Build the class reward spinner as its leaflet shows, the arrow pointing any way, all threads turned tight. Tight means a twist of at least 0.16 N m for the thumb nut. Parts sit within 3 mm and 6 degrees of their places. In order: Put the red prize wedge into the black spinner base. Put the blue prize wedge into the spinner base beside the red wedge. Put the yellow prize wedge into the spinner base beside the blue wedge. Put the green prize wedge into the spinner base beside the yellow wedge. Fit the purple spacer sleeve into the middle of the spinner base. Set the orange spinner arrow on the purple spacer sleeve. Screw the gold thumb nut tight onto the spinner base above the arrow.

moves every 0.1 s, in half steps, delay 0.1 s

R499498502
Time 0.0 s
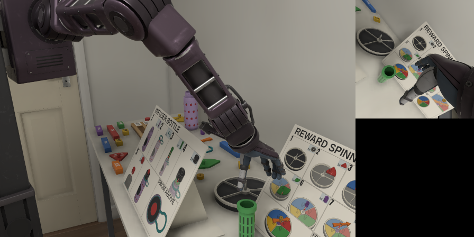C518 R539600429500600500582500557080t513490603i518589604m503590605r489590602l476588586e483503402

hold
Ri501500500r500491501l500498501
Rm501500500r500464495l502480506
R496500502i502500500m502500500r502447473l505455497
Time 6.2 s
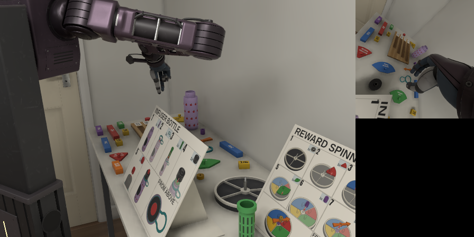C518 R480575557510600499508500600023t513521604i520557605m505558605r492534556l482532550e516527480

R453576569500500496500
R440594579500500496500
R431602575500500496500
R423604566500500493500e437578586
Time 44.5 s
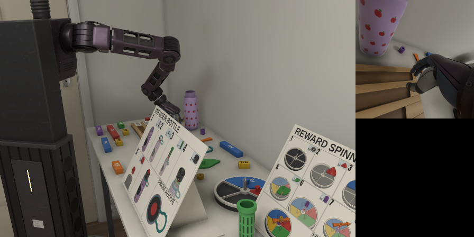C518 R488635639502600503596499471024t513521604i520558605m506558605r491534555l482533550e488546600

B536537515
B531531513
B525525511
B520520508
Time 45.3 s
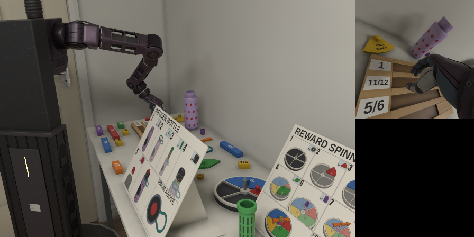C518 R469635672502600503597499477024t513521604i520558605m506558605r491534555l482533550e471546634

hold
hold
hold
R509498516500498500500
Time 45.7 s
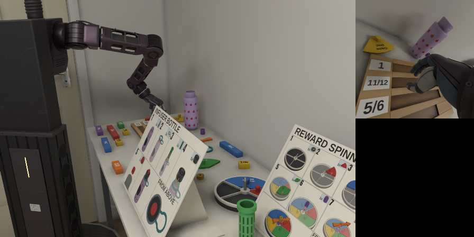C518 R469635672502600503597499477024t513521604i520558605m506558605r491534555l482533550e471546634

R527498533498494500500
R552500563498486500500
R569500588498480500500
R583498606498478500500e478502551
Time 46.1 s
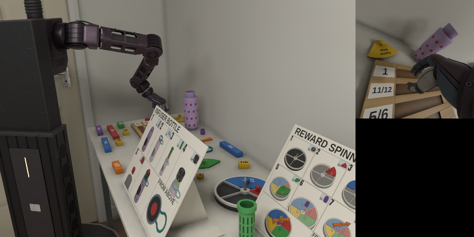C518 R474635678501600502598499481024t513521604i520558605m506558605r491534555l482533550e470546636

R586498611496478501500e468508564
R578504601498480500500
R561512579498484500500
R538518547500488500500
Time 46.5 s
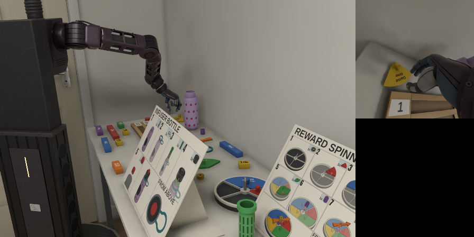C518 R490635699500600500600500495024t513521604i520558605m506558605r491534555l482533550e464548647

R517520521
R503514505
R500504500
hold
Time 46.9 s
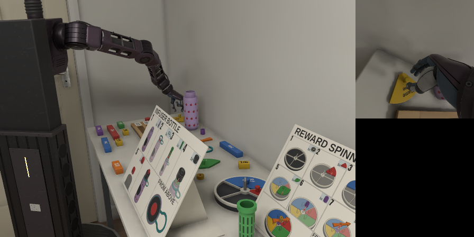C518 R496639705499600500600501500024t513521604i520558605m506558605r491534555l482533550e459553653

hold
hold
R498518498500500498500
R499536496
R497542496
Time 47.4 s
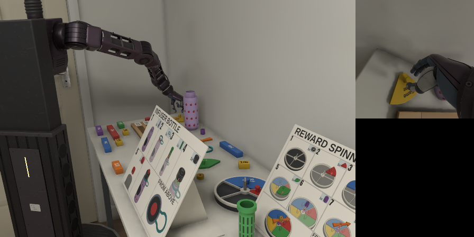C518 R496641705500600500600500500024t513521604i520558605m506558605r491534555l482533550e458554653

R498532498
R498518498
hold
hold
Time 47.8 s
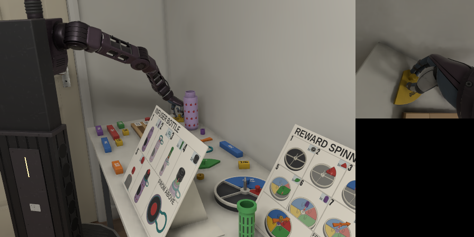C518 R496647705500600500600500500024t513521604i520558605m506558605r491534555l482533550e454560655

Rt500505500i500495500m500495500
Rt500510500
Rt500504500i500495500m500495500
Rt500504500i500495500m500495500
Ri500497500m500497500
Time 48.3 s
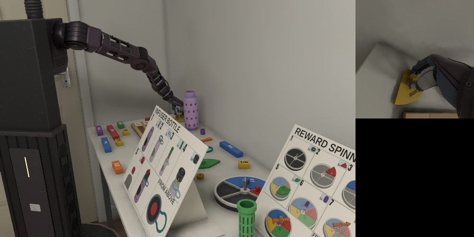C518 R496647705500600500600500500013t513528604i520553605m506553605r491534555l482533550e454560655

Rt500505499i500498499m499499499
Rt501509497i499496498m499497498r500500498l500500498
Rt501510497i499495498l501500498
Rt501506499r500500497l501500498
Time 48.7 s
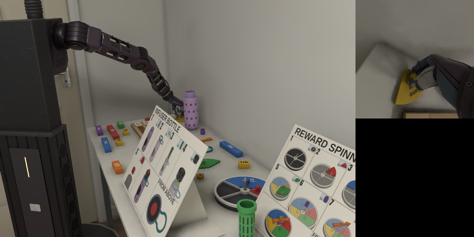C518 R496647705500600500600500500007t512530604i520551605m505550604r491534555l482533550e454560655

R498490498t501505499l501500498
R498482498m500499500r500500498
R498470498r500500498l500500498
R498462498
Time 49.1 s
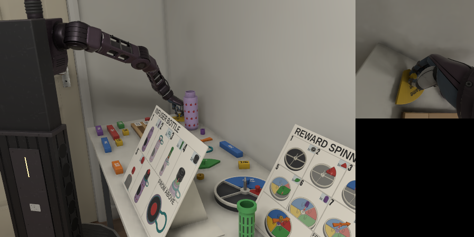C518 R496646705500600500600500500005t512531604i520551605m505548604r492534552l483533547e455559654

R498470500i499494499r500500498l500500498
hold
R498496498
Rt501506498i499494498m500498500r500501498l500501499
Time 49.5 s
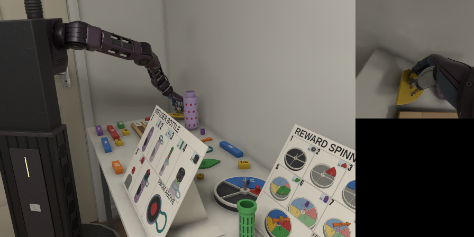C518 R496641705500600500600500500005t512531604i520550606m505548604r492533550l482533545e458555653

hold
R495492497
R491482498e508478500
R474466493e521464492
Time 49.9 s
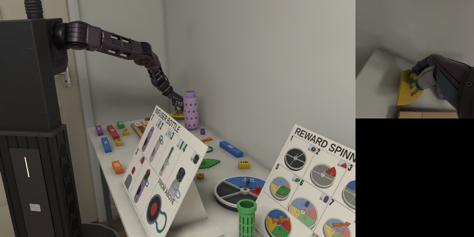C518 R496640705500600500600500500005t512531604i520550605m505547604r492534548l482534544e458554653

R446454486498500500500
R416456476
R388470470498500502500t502508498i499494498m500498499r500501499l500501499
R375488466496500503500t502509497m500497498
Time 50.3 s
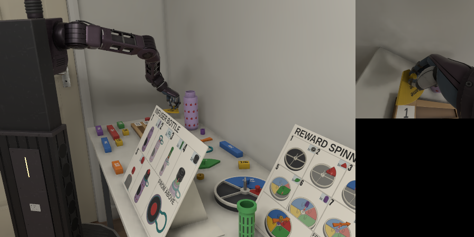C518 R487633703500600499600500500005t512531604i520550605m505547604r492534548l482534544e463547650

R375496468t502510496i499493497e497494507
R392500473t502510497r500501499e488490523
R423500481i498492497e487490525
R454500487e491494516
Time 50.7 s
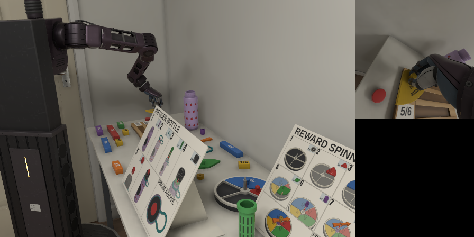C518 R464631696499600498600501501004t513532604i520550605m505547604r492535547l482535543e463545650

R478500494498500502500t501506498i499494498m500499500
hold
hold
hold
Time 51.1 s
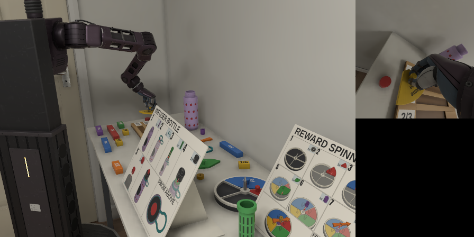C518 R458632695499600497600501500004t512531604i521550605m505547604r492536547l482535543e462544652

R498498498 B496499495
B485497481
B469495463
B456493448
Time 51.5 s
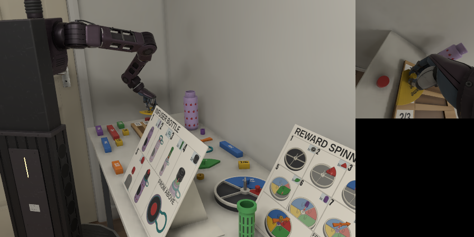C518 R460632692498600497600502499004t512531604i521550605m505547604r492536547l482535543e463544648

B452493443
B457493448
B468495461
B485497480
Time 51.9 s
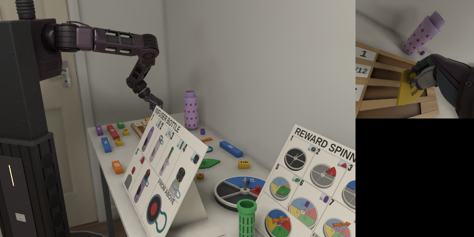C518 R470631654498600498599502484004t512531604i521550605m505547604r492536547l482535543e467544613

B497496490
B502488487
B502477475
B501467462
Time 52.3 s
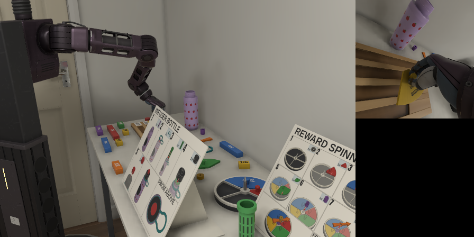C518 R474632646498600497598501479004t512531604i521550605m505547604r492536547l482535543e469544603

B500458451
B499451443
Rt502506498i498493498m500498499r499500500 B499445436
B499441431
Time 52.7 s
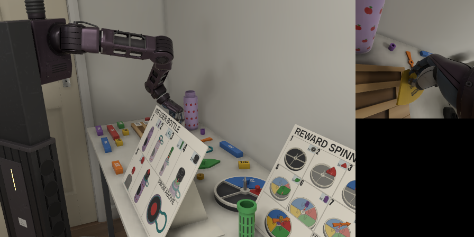C518 R496632622498600498594501466004t512531604i521550605m505547604r492536547l482535543e486544581

B498439428
B498439428
B498440430
B499443433
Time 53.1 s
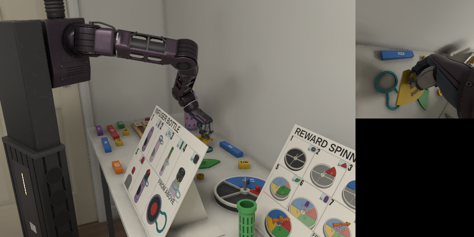C518 R524632580497600498585502448004t513531604i520550605m505547604r491536547l482535543e505544542

B499446438
B500453445
B500461455
B500470464
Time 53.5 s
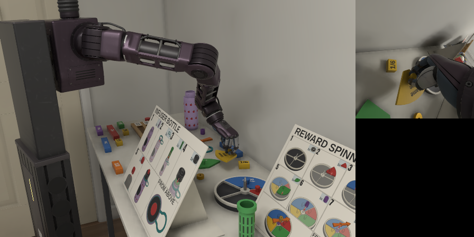C518 R541632539497600499575502434004t513531604i520550605m505547604r491536547l482535543e516544505

B500480476
B500490488
hold
hold
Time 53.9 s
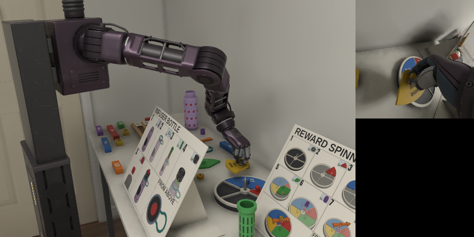C518 R546632521497600499569502428004t513531604i520550605m505547604r491536547l482535543e518544489

hold
hold
hold
hold
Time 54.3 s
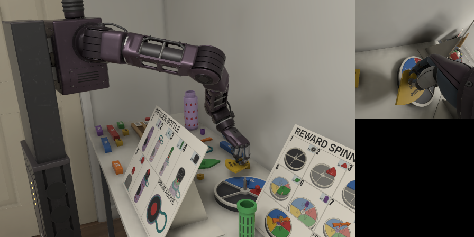C518 R546632521497600499569501428004t513531604i520550605m505547604r491536547l482535543e518544489

hold
R492498490500506500500
R484498473500514500500
R470498446499526502500
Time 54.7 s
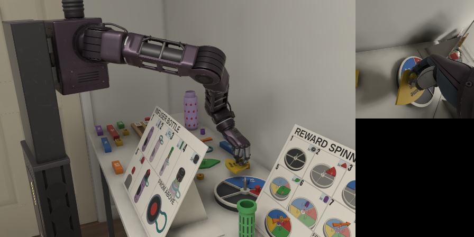C518 R546632521497600499569502428004t513531604i520550605m505547604r491536547l482535543e518544488

R459500427501536503500e488492452
R456502420500542504500e486490451
R459508430501540503500e486494458
R470522453501530503500t502508498m500498499e491506480
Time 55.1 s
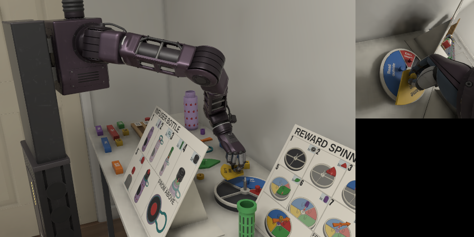C518 R540632510496600500554502416004t513531604i520550605m505547604r491536547l482535543e516543480

R484536476499518502500t502506498
R494536491499508502500
R498528499
Rm500499499
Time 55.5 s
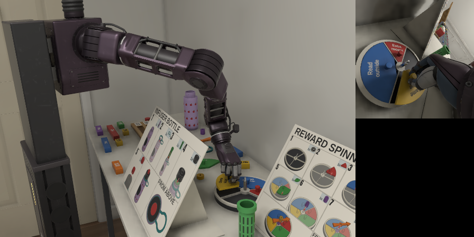C518 R535637501494600501538503408004t513531604i520550605m505546604r491536547l482535543e515545478

R497504501
hold
hold
R499498502
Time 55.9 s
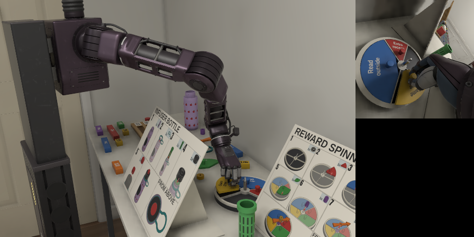C518 R535640501494600501538503407004t513531604i520549605m505546603r491536547l482535543e514546479

hold
hold
R499498502
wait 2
R499500502501500498500
R496504502503498495500
R494508501504498493500
R496510500
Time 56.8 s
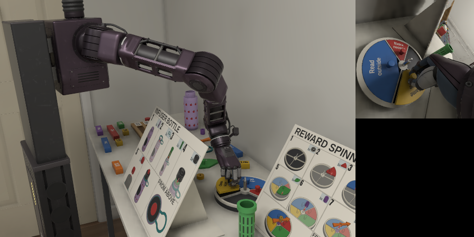C518 R535640501496600502538504408004t513531604i520549605m505546603r491536547l482535543e514546479

R501506498
R506504499
R504502500
R502504501499500497500
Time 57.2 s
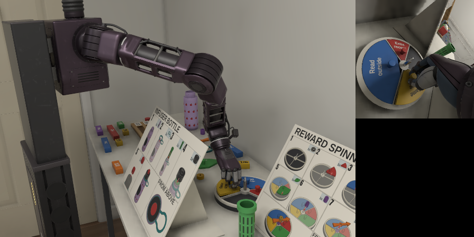C518 R536642501497600503539504408004t513531604i520549605m505546603r491536547l482535543e514547479

R497506501498500492500
R494508501497500486500t501506499m500499500
R493506503497500486500
hold
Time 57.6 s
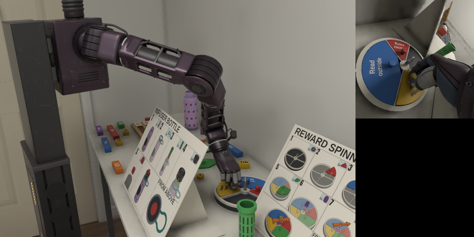C518 R536643501503600502539501408005t513530604i520549605m505546604r491536547l482535543e514549479

Rt501507498
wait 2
Rt500503499i499497499m500499500
Rt500499500i500499500m500499500
Rt500498500i500502500m500502500
Rt500496500i500504500m500505500
Rt500492500i500507500m500509500r500500501l500500501
Rt500491500i500507500m500509501r501497503l501498502
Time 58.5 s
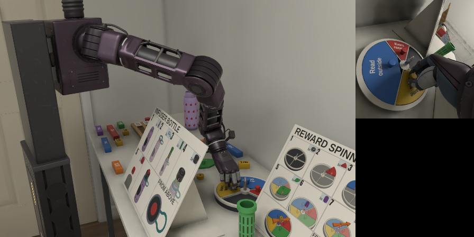C518 R536643501505600502539499408008t513529604i520552605m505549604r491536547l482535543e514549480

Rt500491500i500507500m500505501r500499505l501498504
Rr500499503l500499503
R499492502t500496501i500502500m501501501r500500502l500500502
R499478502r500500504l500500504
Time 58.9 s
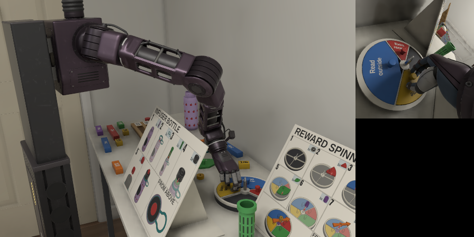C518 R536643501505600502539499408025t513520604i520559605m505556605r491534551l482533546e514549480

R502452504498498499500t500506499i499497499m500499499l501500503e504466486
R506422509498494499500t500503500i500498500m500501500r500500502e508442484
R519400522500482500500r500500501e513420494
R537390540500466500500e510414495
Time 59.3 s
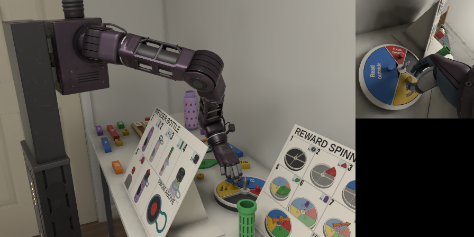C518 R536635502505600501540499409022t513522604i520558605m505556605r492534555l482533550e515543478

R551386554499452502500e507418497
R558386562499444502500
R556386566499440502500
R549386564498438499500e491440487
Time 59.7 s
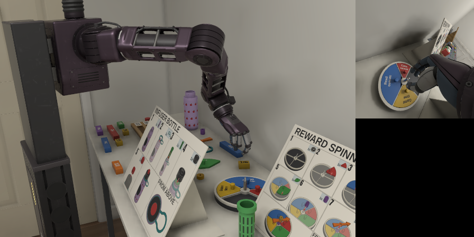C518 R545613511504600503565500424024t513521605i520558605m505558605r492534555l482533550e516527477

R542388562498436499500e488442485
R535396560500438500500e486450484
R528418558500438500500e488466485
R521446556500438500500e491484487
